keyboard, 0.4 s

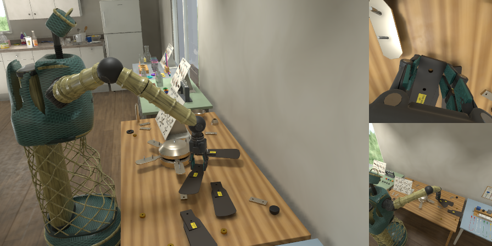R 42 834 1422, 2 100 0, 96 -2 -26, 53. Base. Camera 1708, -2 39 92, 100 4 0

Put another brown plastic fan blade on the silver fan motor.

> a94 r19 w54 e23 x10
